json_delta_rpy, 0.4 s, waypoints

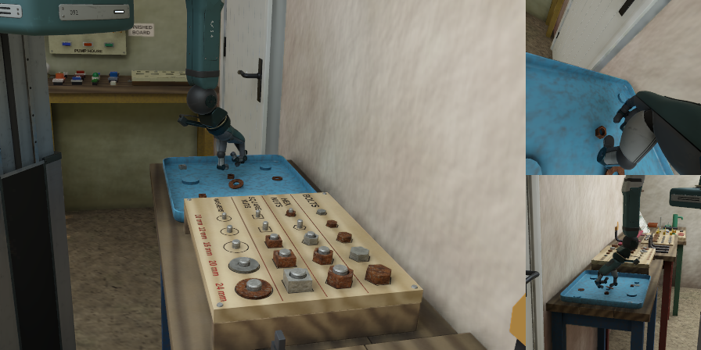R 266 440 31, 10 -3 -99, 32 95 0, 17, tips 17 24 106, 17 69 108, 7 44 74. Base. Camera 817 -826 486, -32 89 -32, 93 36 5

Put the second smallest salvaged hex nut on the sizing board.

{"arm": {"position": {"x": -1.8, "y": 1.4, "z": -31.2}, "rotation": {"roll": 0.2, "pitch": -0.3, "yaw": 0.4}, "thumb": {"thumb_x": -0.1, "thumb_y": -0.2, "thumb_z": 0.0}, "index": {"index_x": -0.6, "index_y": 0.6, "index_z": -0.7}, "middle": {"middle_x": 0.0, "middle_y": 0.0, "middle_z": 0.1}}, "base": {"forward": 0.2, "left": 0.0, "turn_left": 0.0}}
